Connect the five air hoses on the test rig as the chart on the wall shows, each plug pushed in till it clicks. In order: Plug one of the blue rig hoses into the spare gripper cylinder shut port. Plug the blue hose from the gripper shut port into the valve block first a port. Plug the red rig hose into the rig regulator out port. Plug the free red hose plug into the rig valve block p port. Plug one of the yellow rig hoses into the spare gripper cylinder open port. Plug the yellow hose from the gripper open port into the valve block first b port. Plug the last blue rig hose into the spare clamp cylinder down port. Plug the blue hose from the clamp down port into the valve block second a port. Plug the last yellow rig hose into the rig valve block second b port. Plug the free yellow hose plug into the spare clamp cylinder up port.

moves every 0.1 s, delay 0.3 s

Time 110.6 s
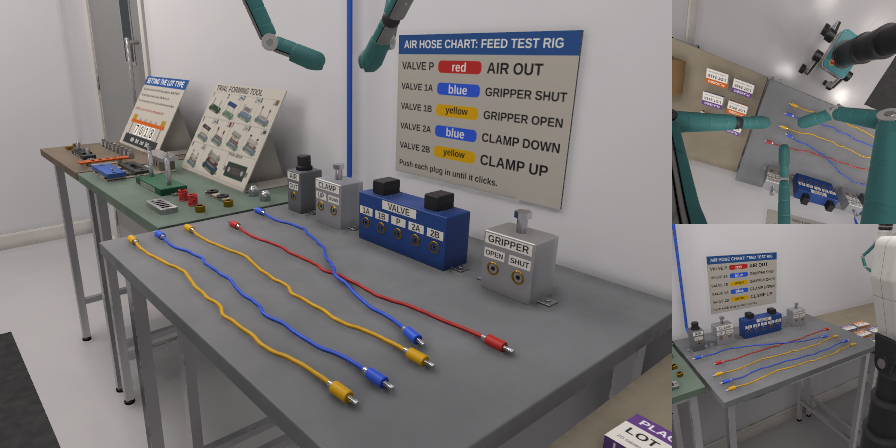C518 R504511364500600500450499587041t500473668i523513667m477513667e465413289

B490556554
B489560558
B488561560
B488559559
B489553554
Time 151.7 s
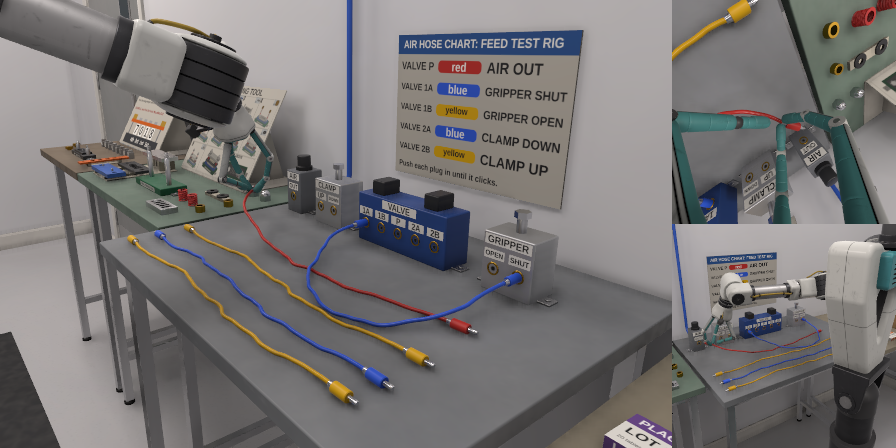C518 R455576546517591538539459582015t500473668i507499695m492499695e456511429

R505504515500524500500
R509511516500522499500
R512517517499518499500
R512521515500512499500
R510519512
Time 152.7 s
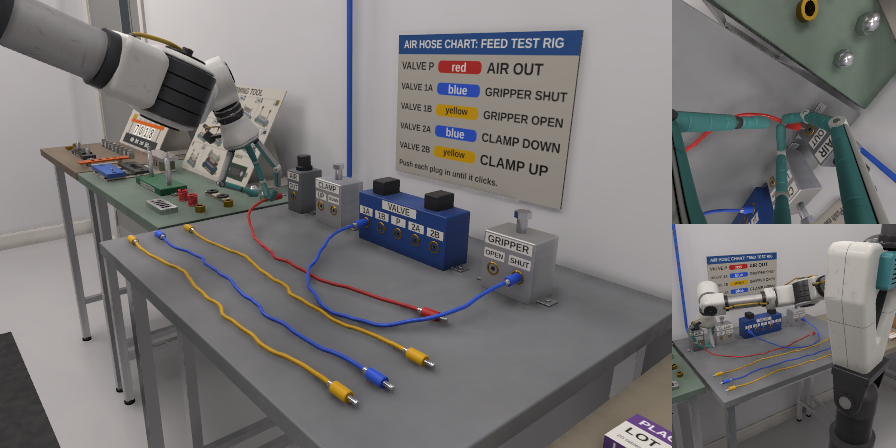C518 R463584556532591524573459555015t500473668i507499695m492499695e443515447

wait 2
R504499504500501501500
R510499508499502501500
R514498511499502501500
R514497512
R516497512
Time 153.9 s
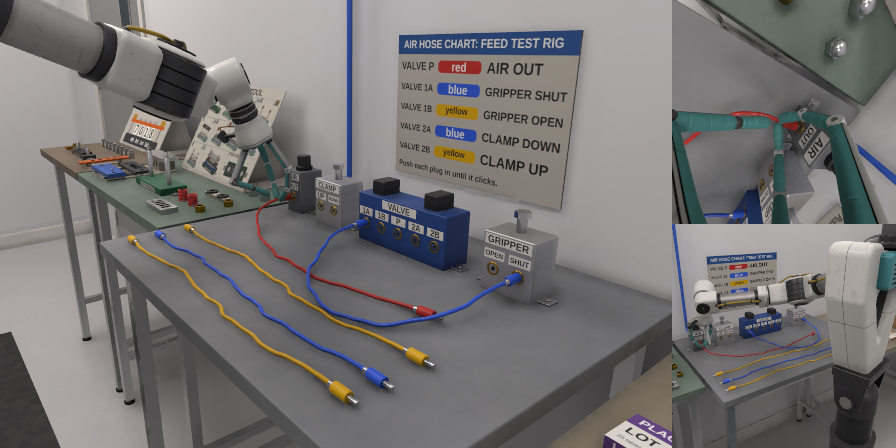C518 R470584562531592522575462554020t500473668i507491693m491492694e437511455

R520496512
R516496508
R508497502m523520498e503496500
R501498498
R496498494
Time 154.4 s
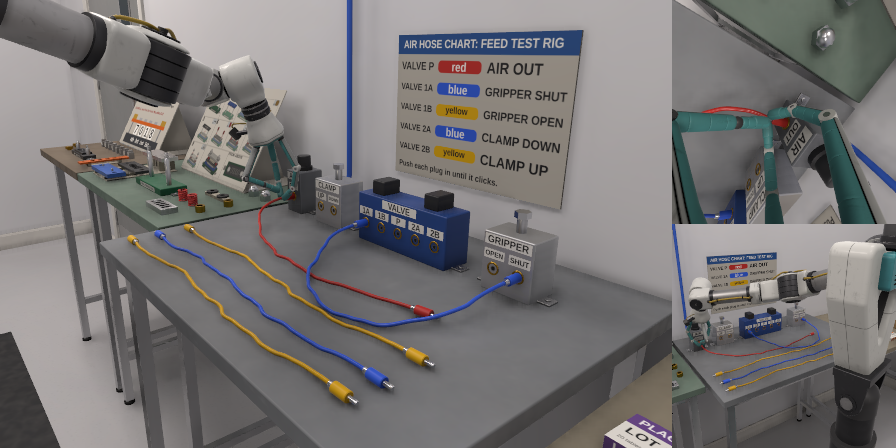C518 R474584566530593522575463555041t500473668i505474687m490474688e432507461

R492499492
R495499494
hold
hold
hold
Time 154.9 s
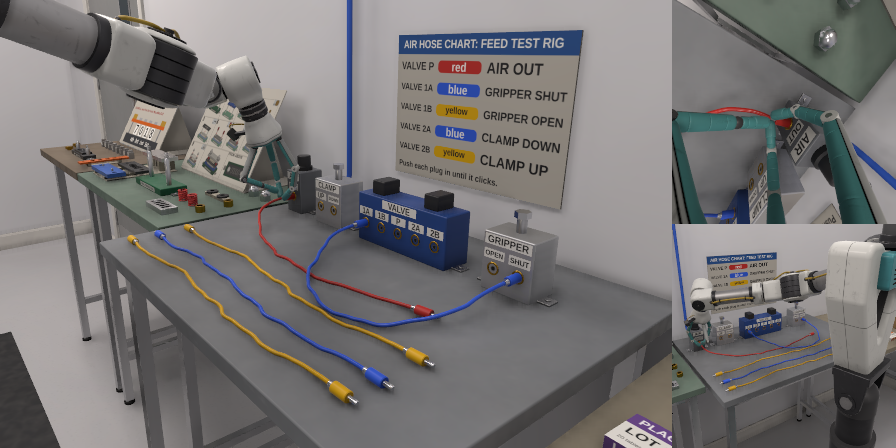C518 R472584563531592522575462554028t500473668i506485691m491485692e437509456

R502498501
hold
R502498500
R500498500
R500498499
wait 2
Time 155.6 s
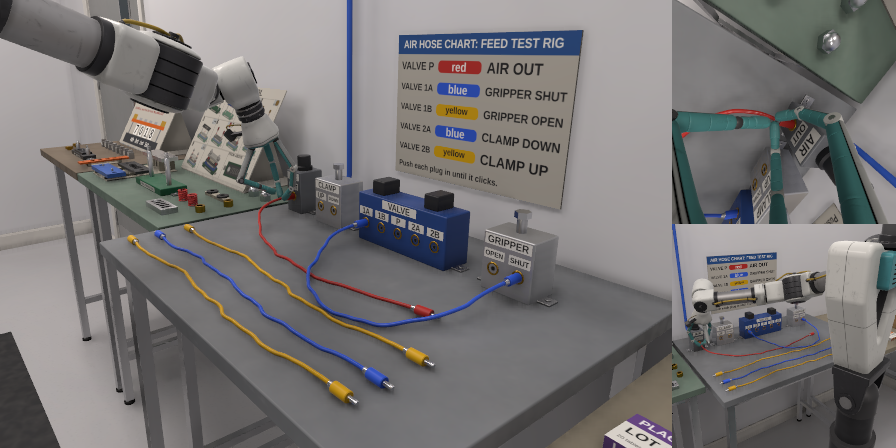C518 R471584563531592523575462554024t500473668i507488692m492489693e437510455

hold
Ri513507504m489506502
Ri516509504m487507501
Ri517509504m488507500
R499500500500500500500i515512503m486511502
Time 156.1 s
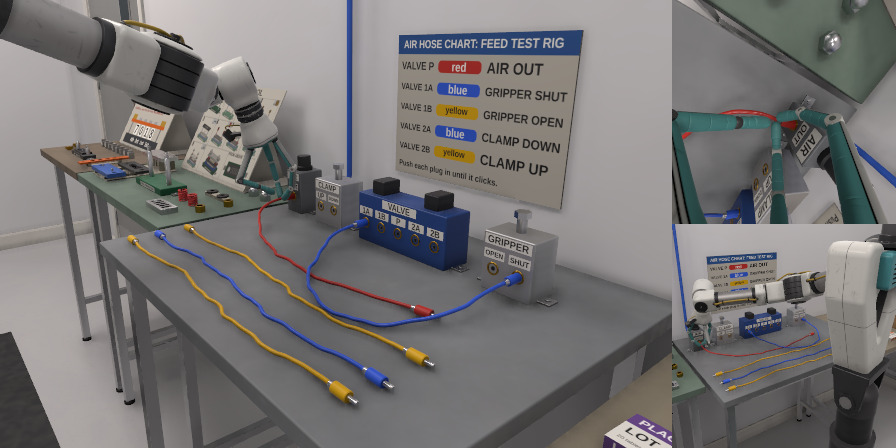C518 R471584563531592523575462554022t500473668i507490693m491491693e438510455

Ri504511502m496511504
Ri497509502m501510505
Ri493504501m505505503
Ri495502501m504503502
hold
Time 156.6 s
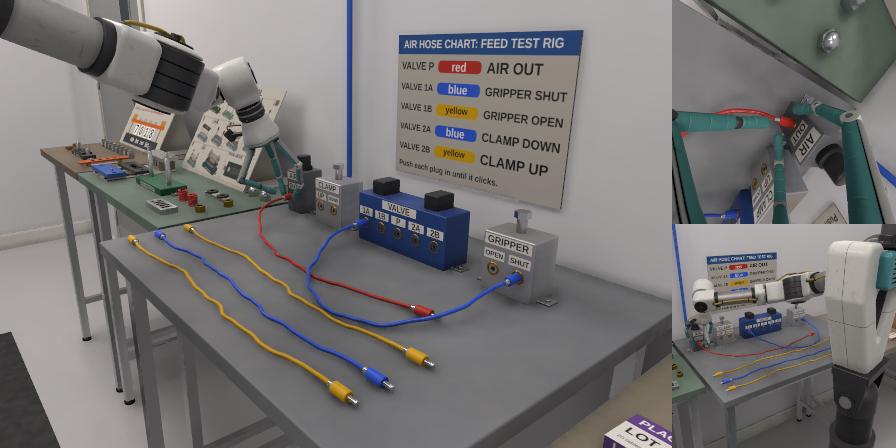C518 R472584563531592523575461554039t500473668i525509699m476508698e438510455

R499498499
Ri498502500m501500500
hold
Ri498503500
Ri498503500
R498494499i499504500
R497487498
R497476494500502500500i502504501
R498465487500503500500i504502501
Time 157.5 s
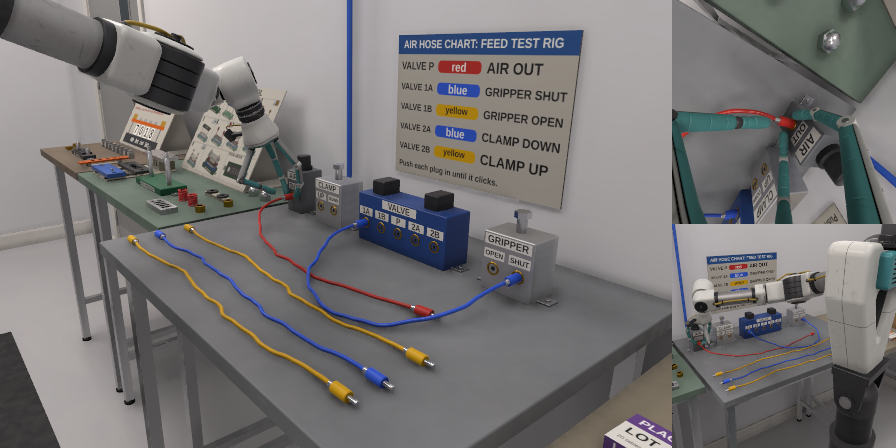C518 R472584563531592523575461554034t500473668i518510699m480511700e438510455

R502464475500507500500i505500501
R511472460500512500500i501498500e527497470
R518485448500516499500i499498500e528502463
R523493441499519499500i498498499e526505460
R525498439499520499500e523507460
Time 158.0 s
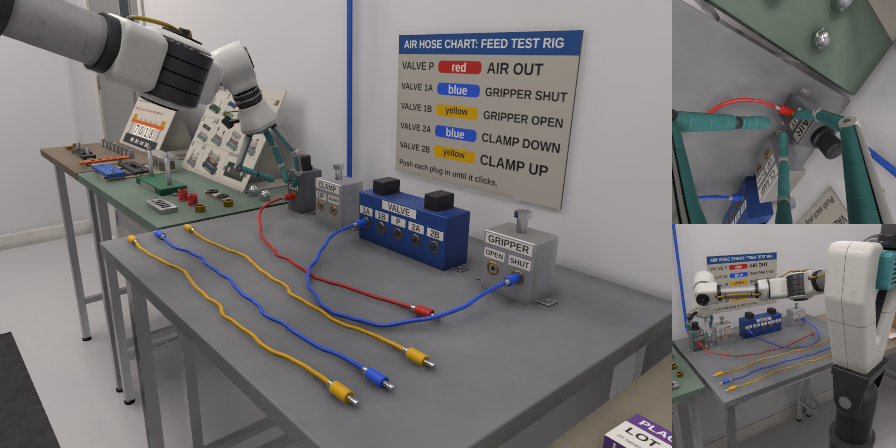C518 R472573558532592522577461550037t500473668i522513700m480511700e445508448

R525499439499521499500e520508460
R526500439499520499500i499500500e518507460
R526499439500520499500e516507460
R526499439500520499500e515504460
R526499439500521499500e513503461
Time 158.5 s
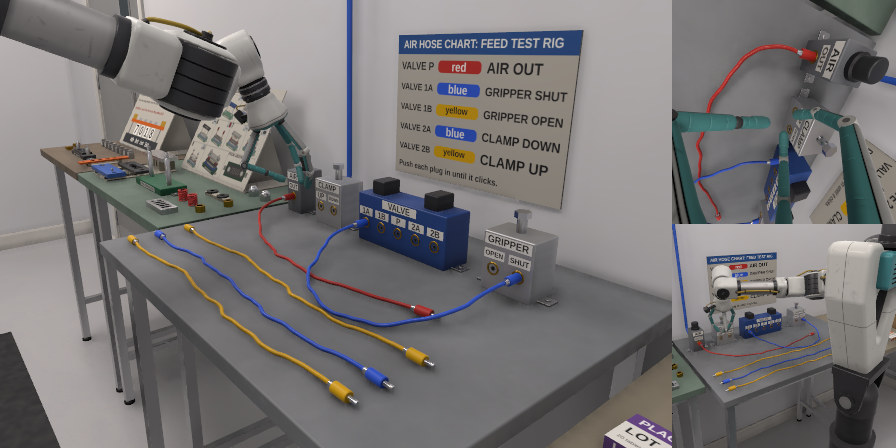C518 R483571533538592512587460528035t500473668i520511699m480511700e456511431

R526499440499521500500e512501462
R526500439499520500500e511501462
R526499439499520499500e510500462
R527500439499520499500e508499461
R527499439499521499500e507497462
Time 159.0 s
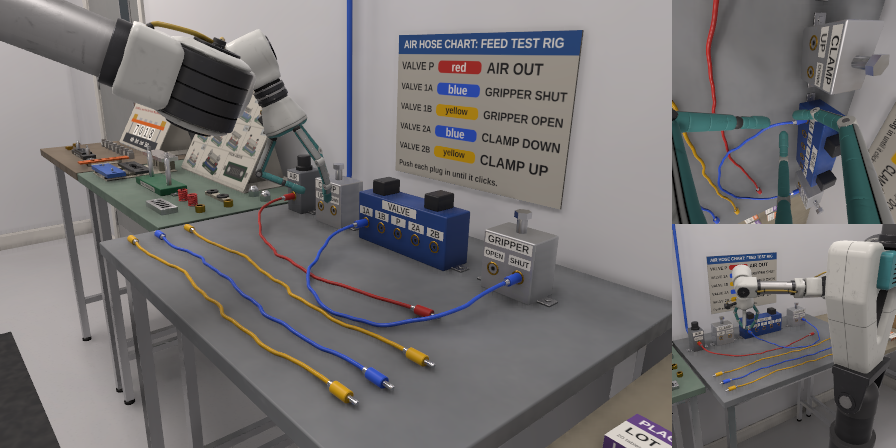C518 R495572507540591500591460501035t500473668i519511699m480511700e462512414

R527499440500520499500
R527499439500520499500
R527499439499520499500
R527499439499521499500
R527499440499521499500
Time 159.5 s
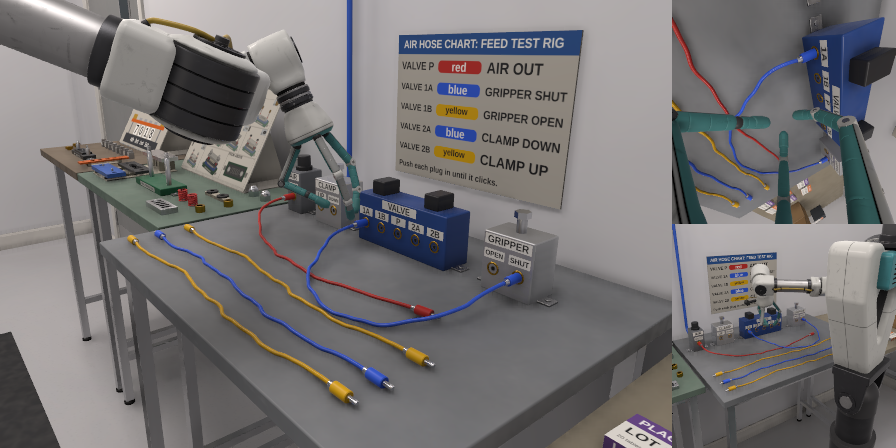C518 R508572481540591488588459475035t500473668i519511699m480511700e465511397

R527499439500520499500e503490467
R527499439500520499500
R526501440500519499500
R525503444500519499500
R520508455499515499500
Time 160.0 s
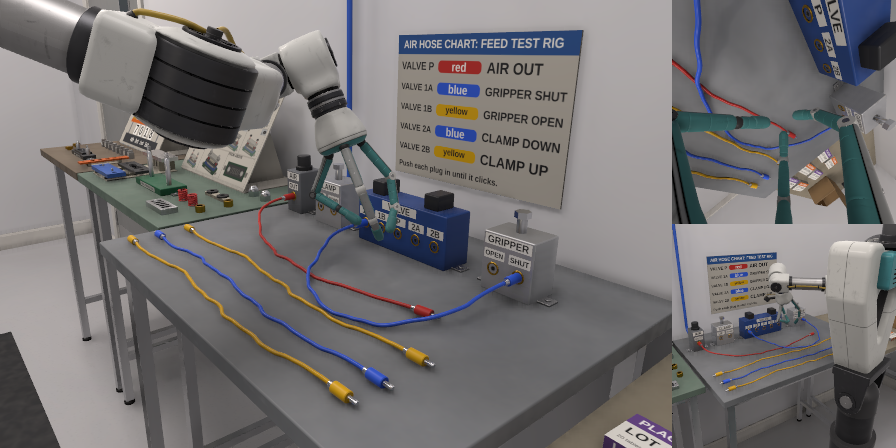C518 R520572455535591477576458451035t500473668i519511699m480511700e467508383

R512514470499510499500
R505514485
R501510495
hold
hold
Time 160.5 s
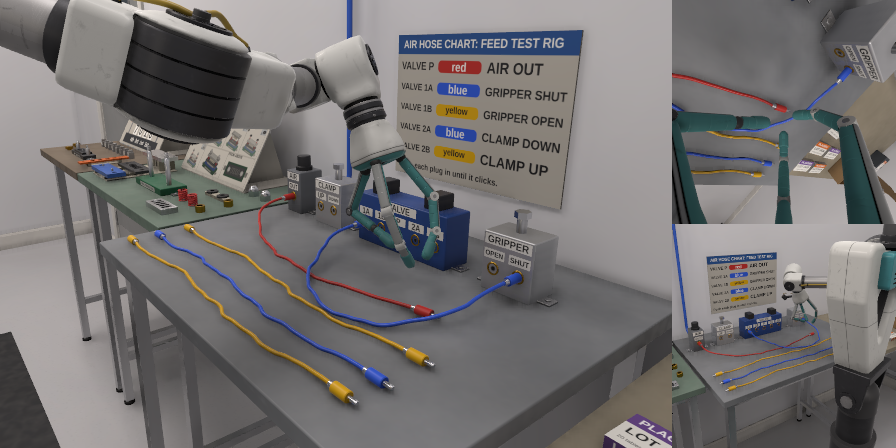C518 R529576436530590469563457436035t500473668i519511699m480511700e466507375

hold
R498498500
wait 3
R498504500500499500500
R497511500500498500500
R496520500500497500500
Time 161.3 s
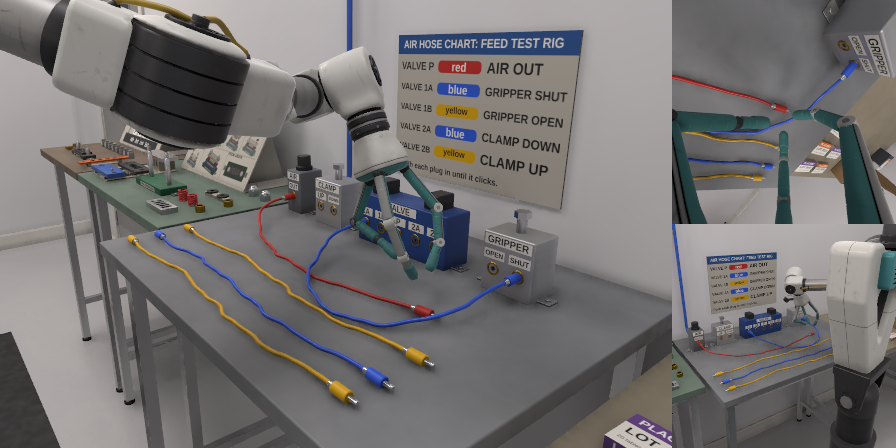C518 R529578435530590469563456435035t500473668i519511699m480511700e466508376

R496525500500496500500
R496526500500496500500e497506499
R497524500
R497520500
R498517500
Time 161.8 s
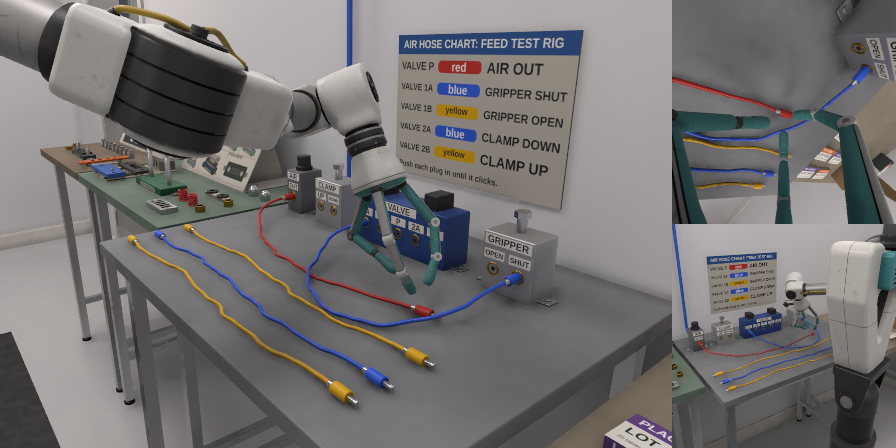C518 R529586435531590470565457438035t500473668i519511699m480511700e465510375

R498510500
hold
hold
hold
Ri489493500m510495500
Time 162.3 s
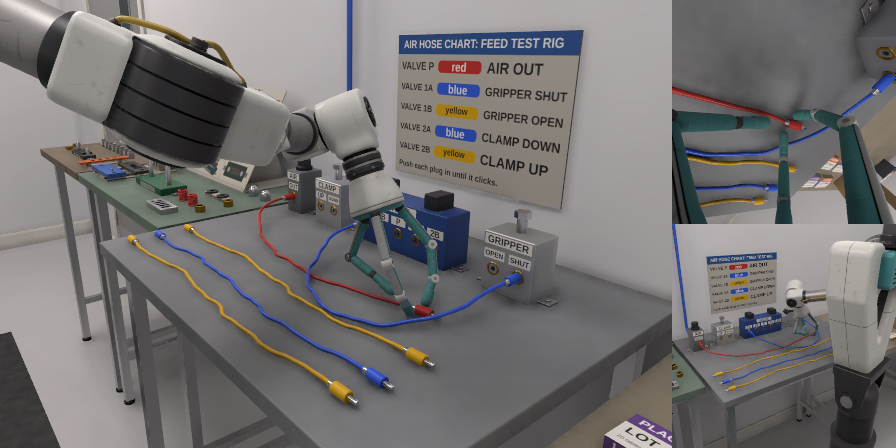C518 R529593435532590470566456439035t500473668i519511699m480511700e464512376

Ri479488492m521488492
Ri479488492m521488492
Ri479489490m521489490
Ri477493490m523493490
Ri477496490m523496490
Ri478498491m523498491
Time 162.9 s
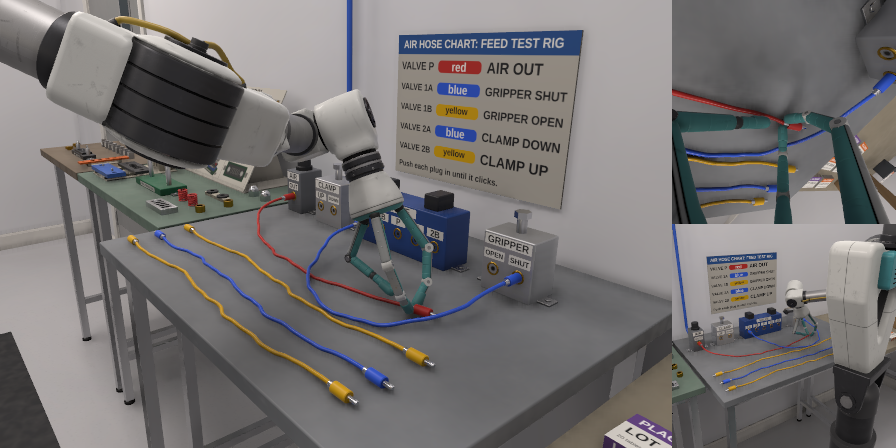C518 R528593435532590470566457439016t500473668i508500696m491501696e464512376

R499499500
hold
hold
R498490500500499500500
R498480500500498500500
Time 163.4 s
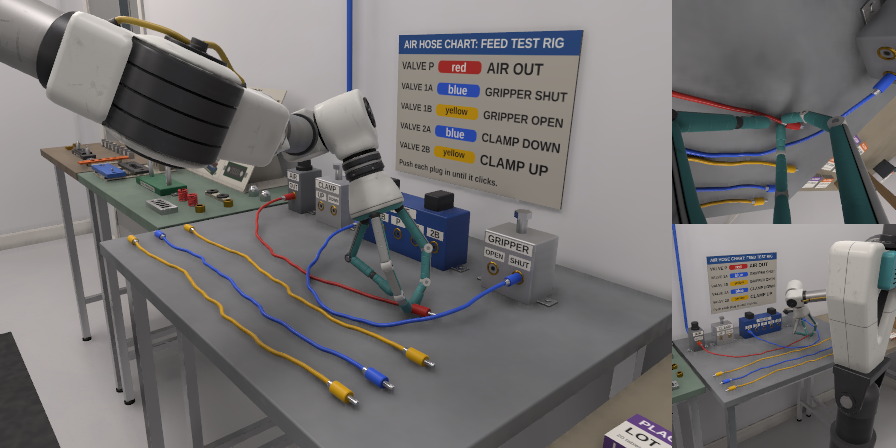C518 R529593435532590470566457439016t500473668i507498695m491499696e464512376

R497467503500495500500
R495460507500491500500
R493462514500485500500
R490470521500480500500
R488480526500476500500
R488488528500475500500e502493497
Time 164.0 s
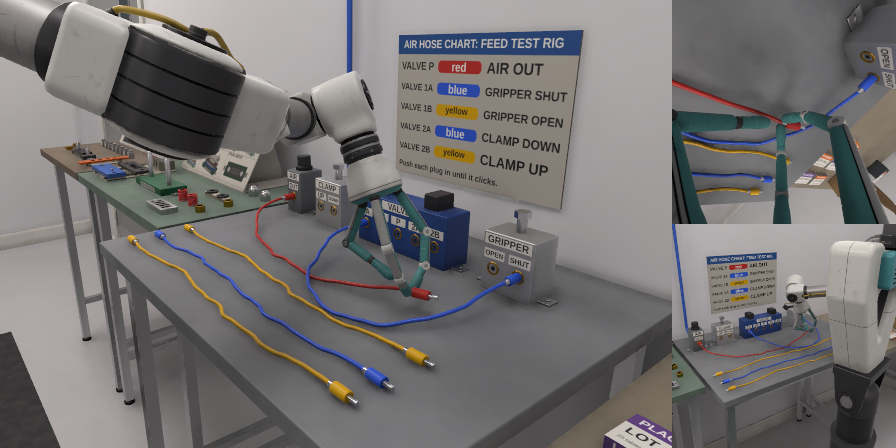C518 R528583437534590473570457443016t500473668i507498695m492499696e465508373

R487494529500475501500
R487496529500475501500
R487497529500475501500
R488496529501475500500
R488496529501475500500
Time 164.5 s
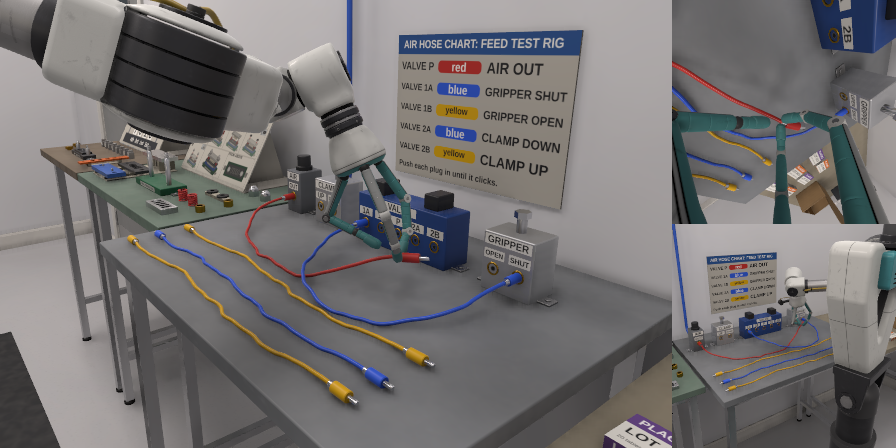C518 R524577449541590485585457470016t500473668i507498695m492499696e466506372

R488497529501474500500
R488497529500474500500
R488497529500475500500
R488496529500475500500
R489497529501475500500
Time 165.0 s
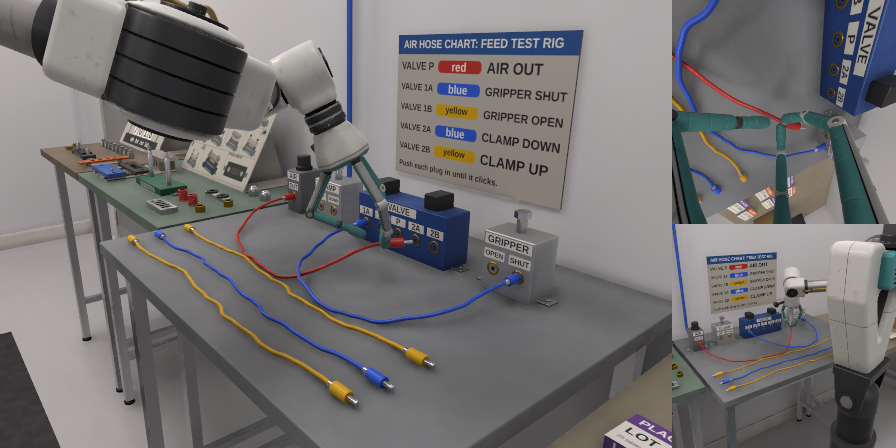C518 R519576462543590501590457503016t500473668i507498695m492499696e466505372

R490499530501475501500
R492502530500475501500e502498508
R497510531500478500500
R503517529500482500500
R507521522500488500500
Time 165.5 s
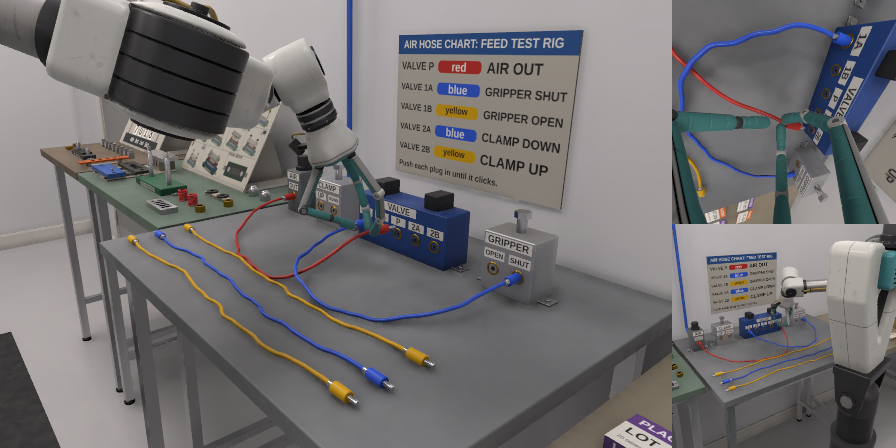C518 R515576475539591516584458534016t500473668i507498695m492499696e466506374

R508520515
R506514508
hold
R500501500
hold
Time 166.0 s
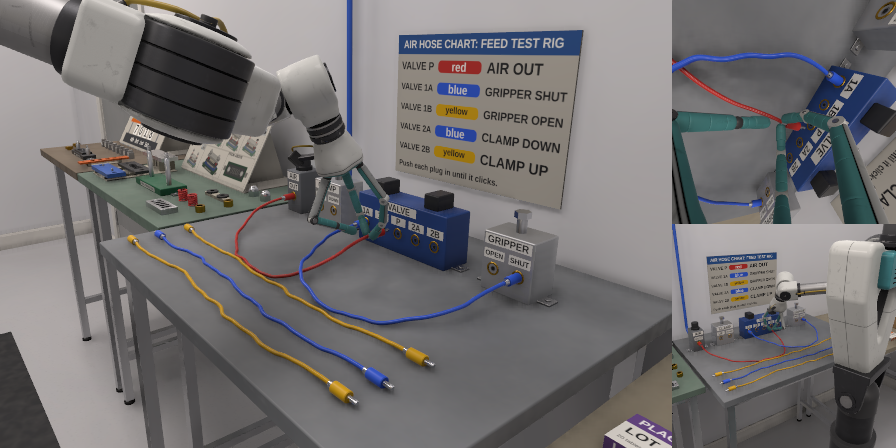C518 R517583486534591524575458551016t500473668i507498695m492499696e466509381

hold
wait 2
R504498504500499501500
R510498508499499501500
R514498511499499502500
R515498512
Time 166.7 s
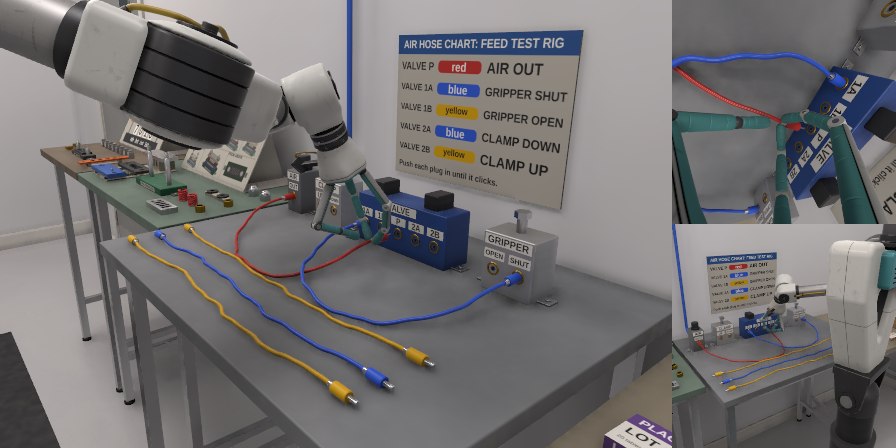C518 R517584486534591524575458551016t500473668i507498695m492499696e466509381

R516497512
R516496513
R519494515500500499500
R521495517
R523495517i480507494m522507494
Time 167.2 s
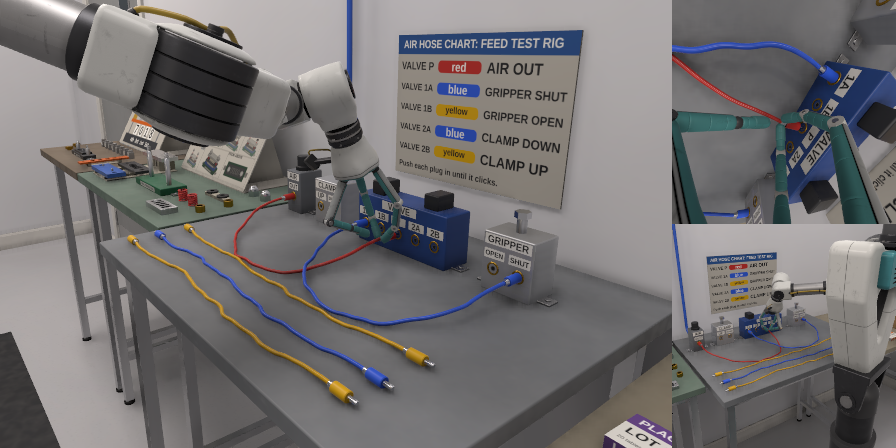C518 R523585490532592523576461553017t500473668i507495694m492496695e466509389

R523495517i479510495m523510495
R519496514m523512495
R514495511i479516497
R506496505
R499497500e502497492
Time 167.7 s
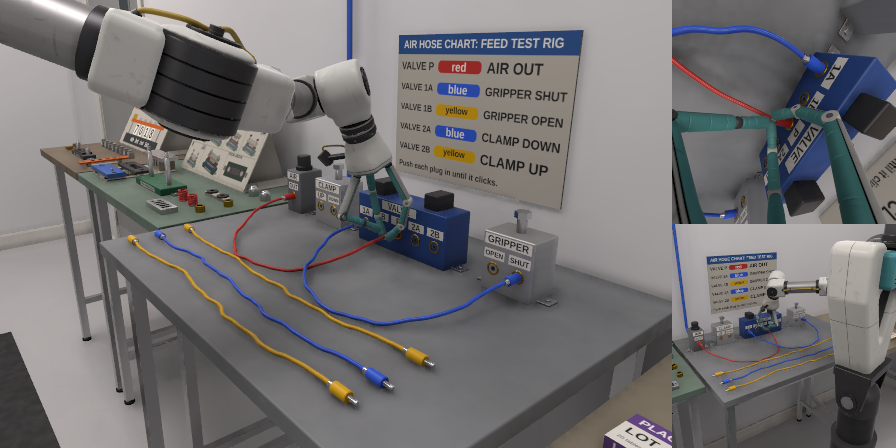C518 R528584495531593522576462553036t500473668i506478688m491479690e466509397

R494498496
R491498494
R494498496
hold
hold
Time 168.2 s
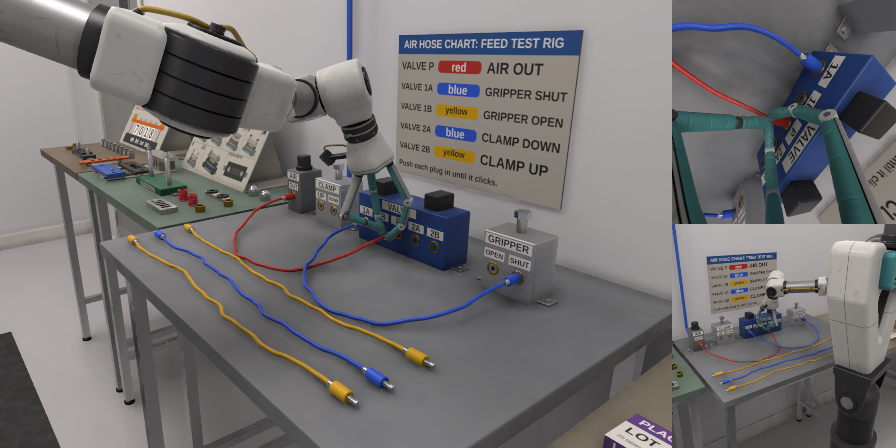C518 R527584494532592522576461553031t500473668i506482690m491483692e466509394

hold
hold
R499498500
R496498498
hold
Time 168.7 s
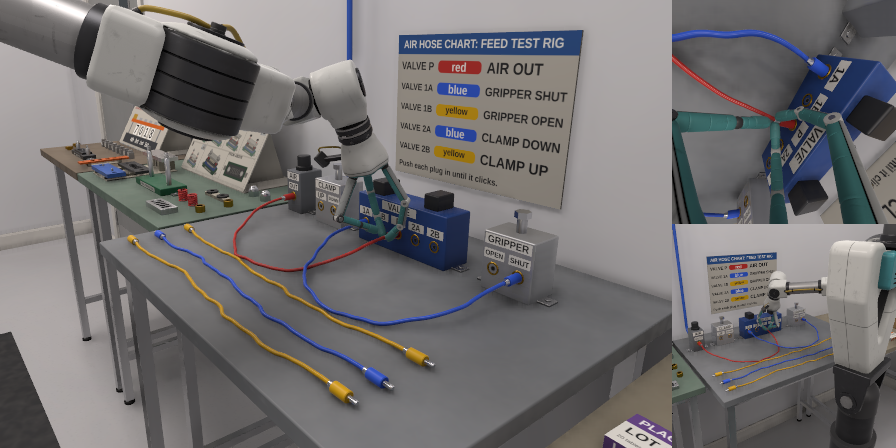C518 R526584493532592522575461553023t500473668i506488692m491489693e466509392

Ri478504493m524504492
Ri477501492m524501491
hold
hold
Ri516509503m487508501
Ri516509504m488507500
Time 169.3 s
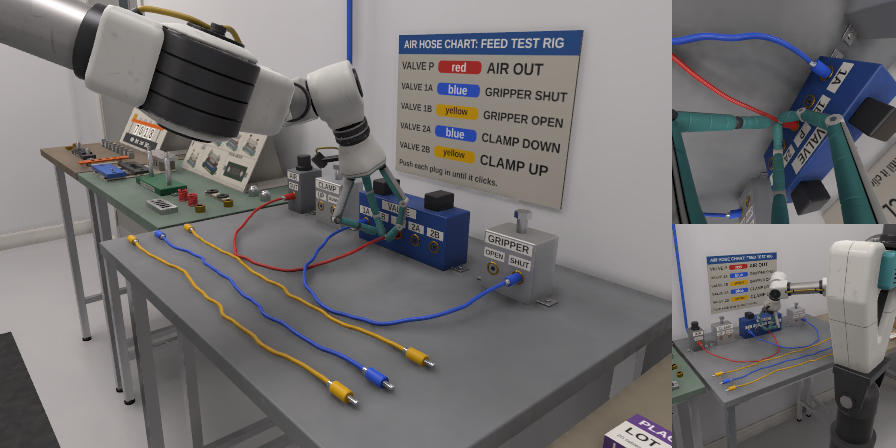C518 R525584492532592523575461553019t500473668i506492693m491493695e466509391

Ri517510504m488507500
Ri516511503m486510502
R498498499i503508502m496509504
Ri497506502m502508504
Ri492503501m506503502
Rm505501501
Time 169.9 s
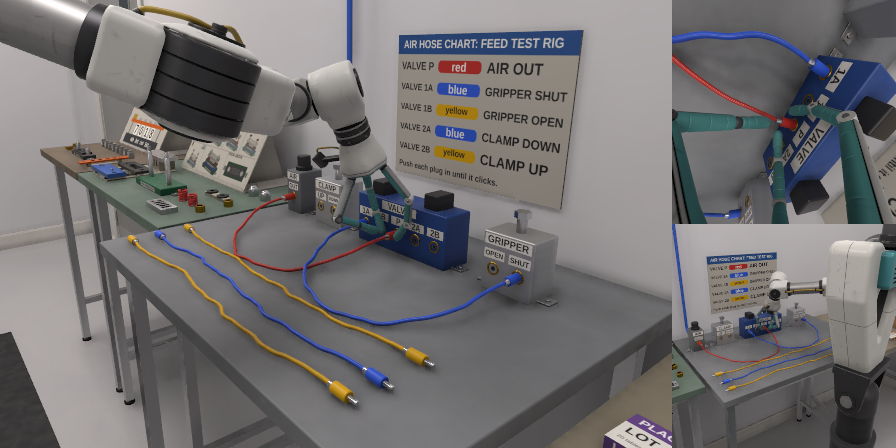C518 R525584492532592523575460553041t500473668i527506698m474505696e466509391

Ri497501500m502501501
hold
Rm501501500
hold
hold
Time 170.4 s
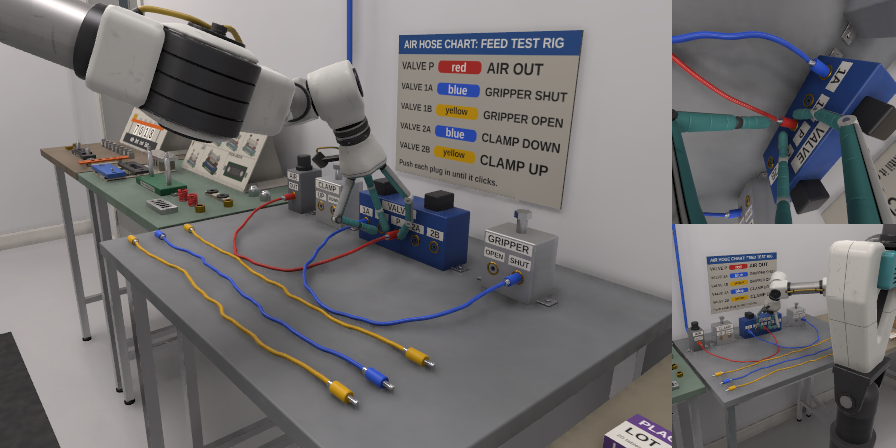C518 R525584492532592523575460553035t500473668i520511699m481511700e466509391

R497490499
R496480496
R494468489500504500500
R492462480500509500500
R492468469500515500500
R493480461499520499500
R495491456499523499500
